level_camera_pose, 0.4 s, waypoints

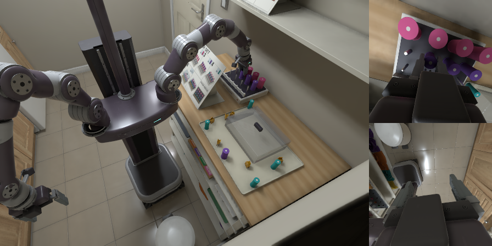R -481 697 160, 0 100 0, -86 0 -51, 94. L 381 737 1005, 25 95 16, 54 0 -84, 31. Base. Camera 840, 0 79 62, 100 0 0
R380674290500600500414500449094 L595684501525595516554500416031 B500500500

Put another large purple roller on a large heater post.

L595685501525595516554500416000
